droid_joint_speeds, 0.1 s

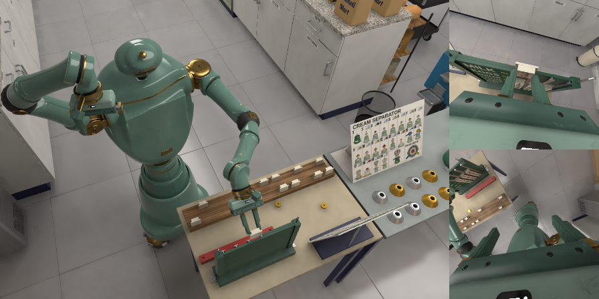R joints 170 33 -117 82 -101 153 -173, 338 -221 633, 5 -1 -100, -43 -90 -2, 110. L joints 82 14 -66 70 63 -81 65, 712 71 280, 70 -12 -70, -17 -99 0, 31. Torso joints 351. Base. Camera 1067 -272 1364, -51 33 -79, 54 84 0

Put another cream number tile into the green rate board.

[0.00, 0.00, 0.00, 0.00, 0.00, 0.00, 0.00, 0.00, -0.10, 0.00, -0.03, -0.01, -0.12, 0.12, -0.01, 0.82, 0.000, 0.000, 0.000, 0.00]
